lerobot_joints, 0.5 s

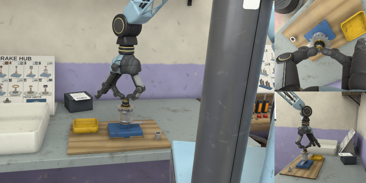R joints -17 35 25 100 -19 50 -18, 613 388 158, 0 -1 -100, 38 93 -1, 9, tips 0 -19 158, 30 111 168, 0 13 161, -30 117 164. Torso joints 519. Camera -309 280 453, 96 6 -27, 8 -100 4
{"j1.pos": -16.6, "j2.pos": 35.3, "j3.pos": 25.1, "j4.pos": 99.6, "j5.pos": -18.9, "j6.pos": 49.8, "j7.pos": -17.8, "grip.pos": 6, "thumb_x.pos": 0.0, "thumb_y.pos": -19.1, "thumb_z.pos": 158.4, "index_x.pos": 30.3, "index_y.pos": 110.6, "index_z.pos": 168.4, "middle_x.pos": 0.0, "middle_y.pos": 13.2, "middle_z.pos": 160.6, "ring_x.pos": -30.3, "ring_y.pos": 116.8, "ring_z.pos": 163.9, "t1.pos": 519.5}

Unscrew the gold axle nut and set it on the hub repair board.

{"j1.pos": -6.5, "j2.pos": 38.9, "j3.pos": 39.6, "j4.pos": 99.8, "j5.pos": -30.1, "j6.pos": 52.6, "j7.pos": -65.9, "grip.pos": 0, "thumb_x.pos": 0.0, "thumb_y.pos": -4.4, "thumb_z.pos": 149.4, "index_x.pos": 30.3, "index_y.pos": 115.8, "index_z.pos": 164.2, "middle_x.pos": 0.0, "middle_y.pos": -9.1, "middle_z.pos": 146.2, "ring_x.pos": -30.3, "ring_y.pos": 116.0, "ring_z.pos": 164.7, "t1.pos": 519.4}
